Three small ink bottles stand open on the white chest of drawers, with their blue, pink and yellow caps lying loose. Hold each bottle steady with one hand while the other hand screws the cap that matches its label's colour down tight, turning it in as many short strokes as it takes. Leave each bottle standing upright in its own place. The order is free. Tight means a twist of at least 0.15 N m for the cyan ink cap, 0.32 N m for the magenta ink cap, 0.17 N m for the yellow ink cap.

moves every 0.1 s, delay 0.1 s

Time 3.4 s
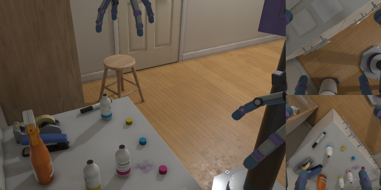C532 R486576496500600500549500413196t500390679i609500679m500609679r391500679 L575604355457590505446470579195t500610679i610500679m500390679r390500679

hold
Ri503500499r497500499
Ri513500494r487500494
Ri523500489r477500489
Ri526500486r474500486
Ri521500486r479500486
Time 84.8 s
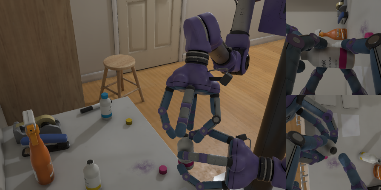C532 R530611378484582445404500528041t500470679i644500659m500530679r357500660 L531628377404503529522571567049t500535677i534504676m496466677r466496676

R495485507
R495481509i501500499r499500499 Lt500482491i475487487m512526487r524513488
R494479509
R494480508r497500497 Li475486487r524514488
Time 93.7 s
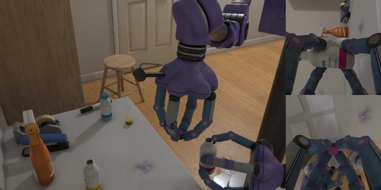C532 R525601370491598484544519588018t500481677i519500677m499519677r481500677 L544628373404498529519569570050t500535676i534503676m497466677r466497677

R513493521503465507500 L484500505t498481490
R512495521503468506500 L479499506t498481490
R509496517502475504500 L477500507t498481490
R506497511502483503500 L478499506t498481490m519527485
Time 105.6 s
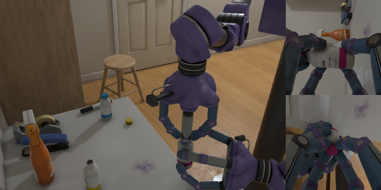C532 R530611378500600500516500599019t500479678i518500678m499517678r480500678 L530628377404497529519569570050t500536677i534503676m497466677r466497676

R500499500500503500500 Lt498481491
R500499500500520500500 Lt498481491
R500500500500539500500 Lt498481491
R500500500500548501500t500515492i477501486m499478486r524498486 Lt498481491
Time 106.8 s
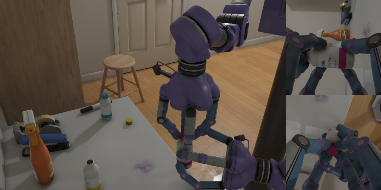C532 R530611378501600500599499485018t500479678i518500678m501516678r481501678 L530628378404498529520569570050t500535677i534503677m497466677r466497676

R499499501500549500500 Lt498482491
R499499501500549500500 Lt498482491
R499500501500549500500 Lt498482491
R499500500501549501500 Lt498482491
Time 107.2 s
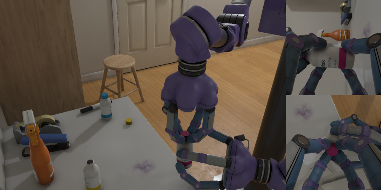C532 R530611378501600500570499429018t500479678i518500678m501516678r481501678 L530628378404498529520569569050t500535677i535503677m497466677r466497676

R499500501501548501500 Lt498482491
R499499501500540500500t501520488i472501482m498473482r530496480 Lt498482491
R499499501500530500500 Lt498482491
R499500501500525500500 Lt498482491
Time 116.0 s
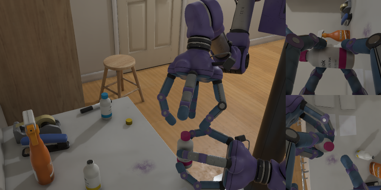C532 R530603380484582444404500528059t500460678i647500657m500538678r355500658 L530628378405497530520569569050t500535677i535503677m497466677r466497676

R500501500t500504501m500496501 Lt498482491
R500503500m500495500 Lt498482491
R500506499t500505500m500495500 Lt498482491
R499508498t500506500m500494500 Lt498482491
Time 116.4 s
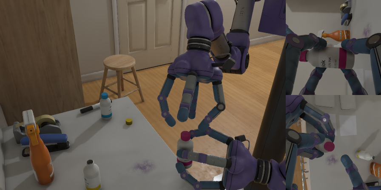C532 R530604380484582445404500528054t500463679i645500659m500536679r354500657 L530628378405497530520569569050t500535677i535503677m497466677r466497676

R499510498t500506500 Lt498482491
R499511498t500505500m500494500 Lt498482491
R500511498t500506500m500494500 Lt498482491
R500510498t500505500m500494500 Lt498482491
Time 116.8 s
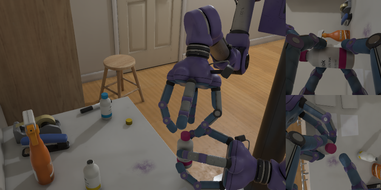C532 R530607379484582445404500528043t500469679i645500659m500531679r354500657 L530628378405497530520569569050t500535677i535503677m497466677r466497676

R500509499t500505500m500494500 Lt498482491
R500507499t500506500m500494500 Lt498482491
R499505499t500506500m500494500 Lt498482491
Rt500506500m500494500 Lt498482491
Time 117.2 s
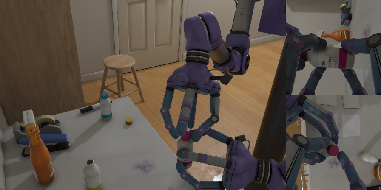C532 R530611378484582445404500528027t500477679i645500659m500523680r354500657 L530628378405497530520569569050t500535677i535503677m497466677r466497676

Rt500506499m500493499 Lt498482491
Rt500500499m500496499 Lt498482491i474481486
Rt500506497i500500499m500491495r502500502 Lt498482491
Rt500511494i497500503m500484491r507500506 Lt498482491
Rt500516491i493500506m499479487r507500506 Lt498482491
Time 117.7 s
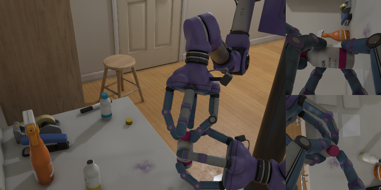C532 R530612378484582445404500528020t500480679i644500659m501519680r354500658 L530628378405497530520569569050t500535677i535503677m497466677r466497676

Ri492500506r508500506 Lt498482491
Rt500515492i491500507m499479488r508500506 Lt498482491
Ri493500505r508500506 Lt498482491
Ri494500504r508500505 Lt498482491
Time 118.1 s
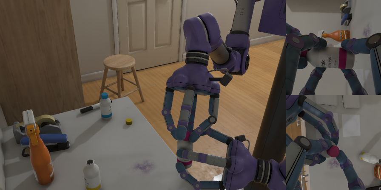C532 R530612378484582445404500528018t500481679i635500667m500519679r363500665 L530628378405497530520569569050t500535677i535503677m497466677r466497676

Rr508500505 Lt498482491
Ri496500502r508500505 Lt498482491
Ri496500502r508500505 Lt499490496i485495494m505516493r514505494
Ri495500503r508500504 Lt500499500i498499500m501502500r501501500
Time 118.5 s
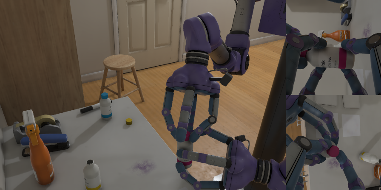C532 R530612378484582445404500528018t500481679i628500671m500519679r373500672 L530628378405497530520569569050t500535677i535503677m497466677r466497676

Ri494500503 Lt500502500i502500500m500498500r498501500
Lt500504500i504499500m501496500r496502500
Rr504500502 Lt500510500i510497500m502488500r490503500
Ri497500501 Lt500520501i521496501m503478500r480504501
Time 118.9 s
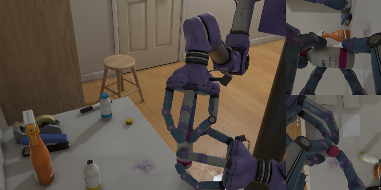C532 R530612378484582445404500528018t500481679i621500675m500519679r381500676 L530628378405497530520569569055t500538677i537505677m496463678r463496677

Ri496500501m501479488 Lt500516501i521496501m502482500
Rt500513493i496500502m502482489 Lt500508501i511498501m502490500r490501501
Rt500508496i497500501m502488494r501500500 Li502499501m501498501
Rt500507497m501490495
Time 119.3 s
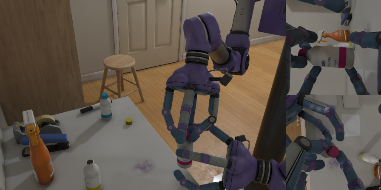C532 R530612378484582445404500528018t500481679i617500676m500519679r384500677 L530628378405497530520569569092t500556678i557500678m499444678r445499678

R498500501
R492500503m500490495 Lr500501501
R483500505t500508496
R475500506500501500500
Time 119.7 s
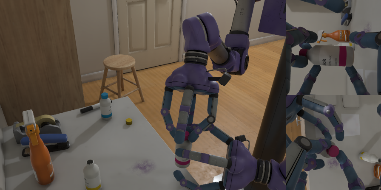C532 R529612379484582445404500528019t500480680i615500677m501519679r385500677 L530628378405497530520569569092t500556679i556500679m500444679r444499678

R468501508500503500500
R463502508500506500500
R458503507500510500500
R456506506500513500500t500509495r499500500
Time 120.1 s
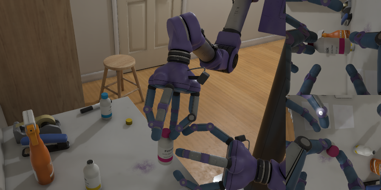C532 R515612382481582446405500533019t500480679i615500677m500519679r385500677 L530628378405497530520569569092t500556679i556500679m500444679r444500679

R457511505499515500500t500510494i501500500m500487493
R461517504499516501500t500512494m500485492
R467520502500515501500t500512493m500483490
R475522501500511501500t500513493m501481489
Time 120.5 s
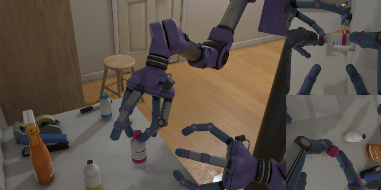C532 R497617384471582450414501552018t500481679i616500677m500519679r384500677 L530628378405497530520569569092t500556679i556500679m500444679r444500679

R484522501500507501500t500515492m501479488
R492520501500504501500
R497515500 L501500499499500499500
R500510500t500511494i499500500m500485492r501500500 L502499499498500498500
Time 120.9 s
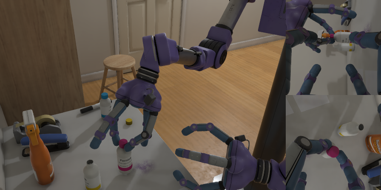C532 R489625385466582454421501561018t500482679i616500677m501519679r384500677 L530628378405497530520569569092t500556679i556500679m500444679r444500679

R501505500t500507497m500491496 L502499499498500498500
L502500499498500498500
R500501500t500507496 L502500498
R500501500500501500500 L501500499499500499500
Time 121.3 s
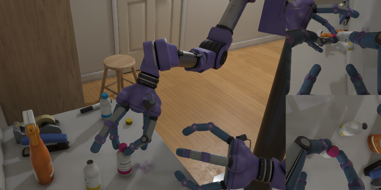C532 R489628385465582455421500561019t500481679i615500677m501519679r385500677 L531628377405500530521570568092t500556679i556500679m500444679r444500679

hold
R500501500500500500500 L500500500
hold
Rt500508496m499489495r499500500
Rt500510495i501500500m499487493
Rt500505497m499493496
Rt500501500i499500500m500499500r501500500
Rt500498500i499500500m500502500
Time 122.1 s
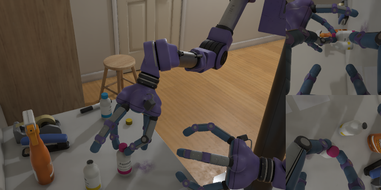C532 R489628385464582455421500562019t500481679i616500677m501519679r384500677 L531628377405502530522571567092t500556679i556500679m500444679r444500679

Rt500496500m500504500
Rt500491499i508500497m500510499r493500497
Rt500489500i516500492m499511500r483500491
Rt500493500i517500491m499508500r483500491
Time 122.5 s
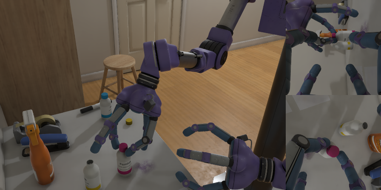C532 R489629385465582455421500562028t500476679i616500676m501523679r384500677 L531628377405502530522571567092t500556679i556500679m500444679r444500679

Rt500498500i516500490r484500490
R500496501i516500489r485500489
R501491502i512500490r488500490
R501485503500499500500r492500493
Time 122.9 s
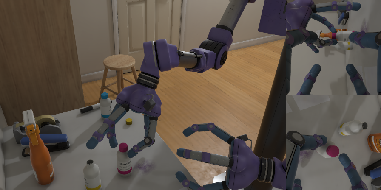C532 R489628385465582455421500562042t500469679i638500664m500531679r363500665 L531628377405502530522571567092t500556679i556500679m500444679r444500679

R499481503500497500500i504500497r496500496
R492478500499494500500r498500498
R482479496499489501500
R473484491499484501500r499500500
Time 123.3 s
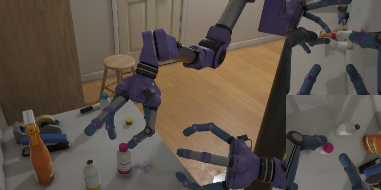C532 R488620386466581453419500558042t500469679i646500657m500531679r355500658 L531628377405502530522571567092t500556679i556500679m500444679r444500679

R466488487499481500500
R466491487498482500500
R472493490498485500500
R482496493499490500500
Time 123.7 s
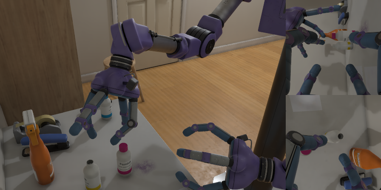C532 R475615381479581445407500536042t500469679i646500658m500531679r354500657 L531628377405502530522571567092t500556679i556500679m500444679r444500679

hold
R499500499499499501500
hold
hold
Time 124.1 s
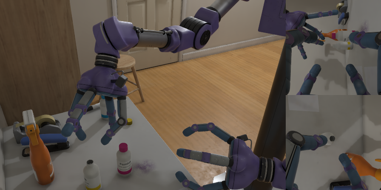C532 R471614379484580442404500527042t500469679i646500658m500531679r354500658 L531628377405502530522571567092t500556679i556500679m500444679r444500679

R499505497
R498511494
R498517490
R497520489
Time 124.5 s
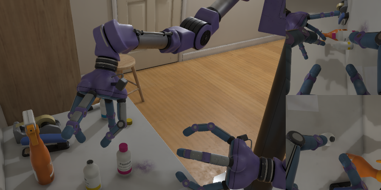C532 R470616378483580442404500527042t500469679i646500658m500531679r354500658 L531628377405502530522571567092t500556679i556500679m500444679r444500679

R497521489
R496519490500500500500
R497516492
R498511494
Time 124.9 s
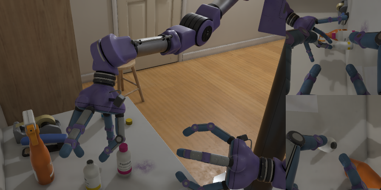C532 R469625373484580442404500527042t500469679i646500658m500531679r354500658 L531628377405502530522571567092t500556679i556500679m500444679r444500679

R499508496
R500506498
R500503499
hold
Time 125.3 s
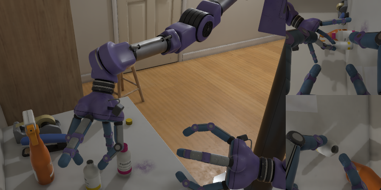C532 R468628371484580442404500527042t500469679i646500658m500531679r354500658 L531628377405502530522571567092t500556679i556500679m500444679r444500679

hold
hold
Rt500505500m500496500
hold
Rt500505500m500495500
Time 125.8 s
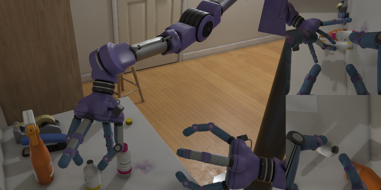C532 R468629371484580442404500527041t500470679i646500658m500530679r354500658 L531628377405502530522571567092t500556679i556500679m500444679r444500679

Rt500505500m500495500
Rt500505500m500495500
Rt500505500m500495500
Rt500505500m500495500
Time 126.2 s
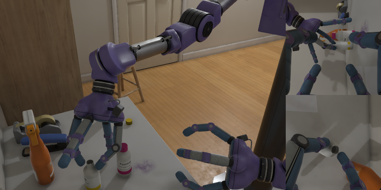C532 R468629371484580442404500527029t500477679i646500658m500525679r354500658 L531628377405502530522571567092t500556679i556500679m500444679r444500679

Rt500505500m500495500
Rt500505500m500495500
Rt500505500m500495500
Rt500503499m500496498
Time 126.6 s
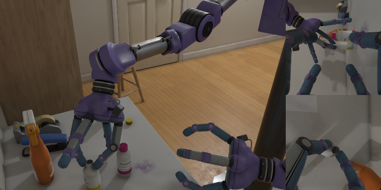C532 R468629371484580442404500527017t500483679i646500658m500519679r354500658 L531628377405502530522571567092t500556679i556500679m500444679r444500679

Rt500507495i497500502m500488493r503500502
Rt500512492i493500506m500481488r507500506
Rt500514491i492500506m500480487r508500506
Ri492500506m500480488r508500506
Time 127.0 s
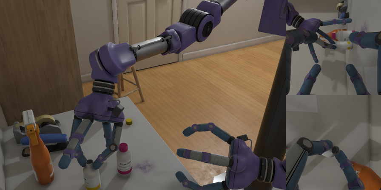C532 R468629371484580442404500527014t500485679i643500660m500518679r357500660 L531628377405502530522571567092t500556679i556500679m500444679r444500679

Ri492500506r508500506
Ri492500505r508500505
Ri492500505r508500505
Ri492500505r508500505
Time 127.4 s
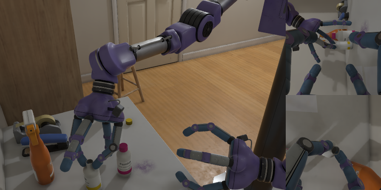C532 R468629371484580442404500527013t500485678i634500667m500517678r366500667 L531628377405502530522571567092t500556679i556500679m500444679r444500679

R500498500i492500505r508500505
R500493500i491500505r509500505
R500486500i492500504r508500504
R500478500
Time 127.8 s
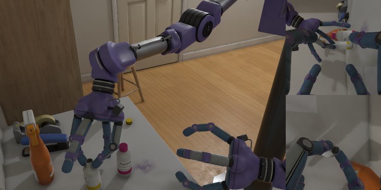C532 R468627371483580442404500527013t500485678i622500674m500517678r377500674 L531628377405502530522571567092t500556679i556500679m500444679r444500679

R500471500i496500502r504500502
R500465500
R500460500
R504460499
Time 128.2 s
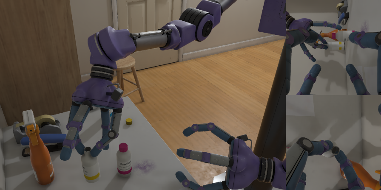C532 R468616371483580442404500527013t500485678i616500677m500517678r383500677 L531628377405502530522571567092t500556679i556500679m500444679r444500679

R509464497
R518470495
R526476493
R535486493
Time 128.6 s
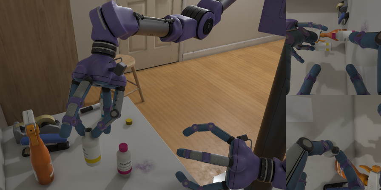C532 R472600370483580442404500527013t500485678i616500677m500517678r384500677 L531628377405502530522571567092t500556679i556500679m500444679r444500679

R541495493501500500500 L500500500500500499500
R544503497
R544509504
R542517513500500500500
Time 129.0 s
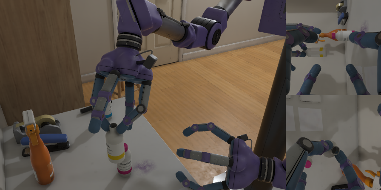C532 R489596368483580442404499528013t500485678i616500677m500517678r384500677 L531628377405503530523571567092t500556679i556500679m500444679r444500679

R540522519
R537525522501500500500
R534524523
R534521518
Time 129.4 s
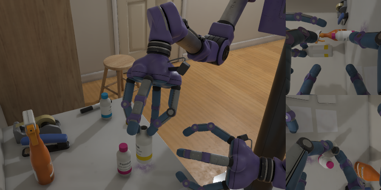C532 R506604375481579442404498528013t500485678i616500677m500517678r384500677 L531628377405503530523571567092t500556679i556500679m500444679r444500679

R532517513
R530512505
R528507500
R525504496
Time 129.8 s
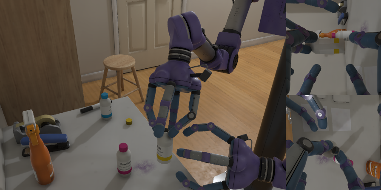C532 R519611381482580442404498528013t500485678i616500677m500517678r384500677 L531628377405503530523571567092t500556679i556500679m500444679r444500679

R521502495
R516501495
R511500497
R506500498
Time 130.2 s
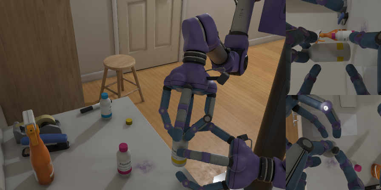C532 R528612379482580443404498528013t500485678i616500677m500517678r384500677 L531628377405503530523571567092t500556679i556500679m500444679r444500679

hold
hold
hold
L499500500t500496500i495500500m500505500r506500500
L498500500
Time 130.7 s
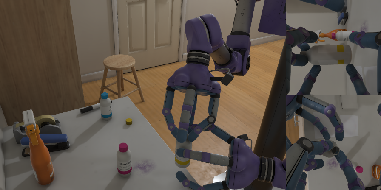C532 R530612378482580443404498528013t500485678i616500677m500517678r384500677 L531628377405503530523571567092t500556679i556500679m500444679r444500679

Lt500496500i495500500m500505500r506500500
Lt500496500i495500500m500505500r506500500
Lt500496500i495500500m500505500r506500500
Lt500496500i495500500m500505500r506500500
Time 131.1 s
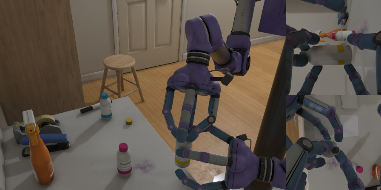C532 R530612378482580443404498528013t500485678i616500677m500517678r384500677 L531628377405503530523571567081t500551679i550500679m500450679r451500679

Lt500496500i495500500m500505500r506500500
Lt500496500i495500500m500505500r506500500
Lt500496500i495500500m500505500r506500500
Lt500496500i495500500m500505500r506500500
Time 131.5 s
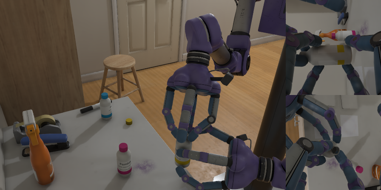C532 R530612378482580443404498528013t500485678i616500677m500517678r384500677 L531628377405503530523571567069t500545679i544500679m500456679r459500679

Lt500501500i495500500m500505500r501500499
Lt500499499i497500499m500503499r504500498
Lt500495498i493500497m500507497r509500496
Lt500493498i492499496m501508496r511500496
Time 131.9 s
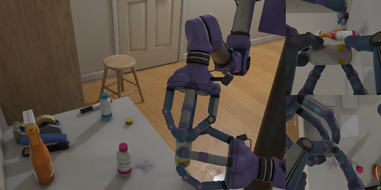C532 R530612378482580443404498528013t500485678i616500677m500517678r384500677 L531628377405503530523571567065t500545678i541500679m499460679r461500679

Lr509501497
hold
Lr508503498
Lm502507498
Rt500510495m500485492 Lt500493498i490499497m502510497r511503496
Rt500503498m500495497 Lt500486495i480499492m502519492r520503491
Rt500499500m500501500 L500500500t500480492i471499487m502528487r529503486
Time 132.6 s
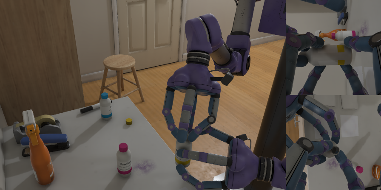C532 R530612378482580443404499528013t500485678i616500677m500517678r384500677 L531628377405503530523571567062t500543678i540501678m499461678r463499679

Rt500497500m500503500 Li472498487r529503486
Rt500496500m500505500 Lt500481492r528505486
Rt500487500i515500492m500511500r485500492 Li476494488m505523489r527507486
Rt500487499i517500491r481500489 Li477490489m508520490r526511487
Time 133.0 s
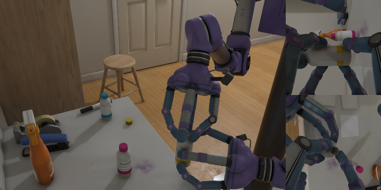C532 R530612378482580443404499528019t500481679i616500677m500519678r384500677 L531628377405503530523571567053t500539677i535505677m496466676r466496677

Ri517500490r477500485
Rt500498500i515500490r484500489 Li477489489r526513486
Rt500502501i512500491r489500492
R500500501i510500492r495500495 Li477488489m509520490r526514486
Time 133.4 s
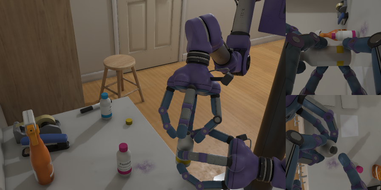C532 R530612378482580443404498528042t500468678i634500668m500529678r363500665 L531628377405503530523571567052t500539677i535505676m496467676r466496677

R499496502r498500498
R498491504r497500497 Li477487489m510520491r526516486
R496485506r497500497
R495482509i501500499r495500496 Lt500482492i477486489m511520491r526517486
